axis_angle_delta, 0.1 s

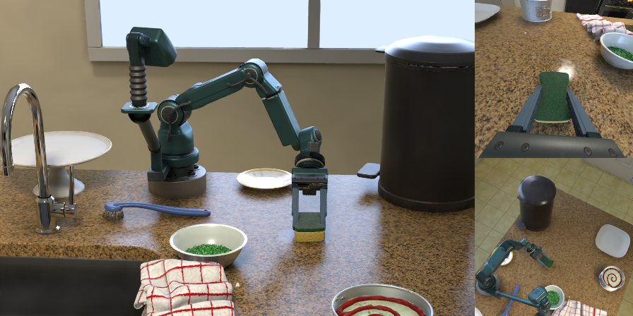R 334 -259 22, 0 -79 -61, -100 0 0, 48. Camera 321 -1866 720, -8 94 -32, 100 9 -1

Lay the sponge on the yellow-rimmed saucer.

position: -3.2 0.2 -0.2; rotation: 0.84 0.34 -0.42 0.4; gripper: 4.6
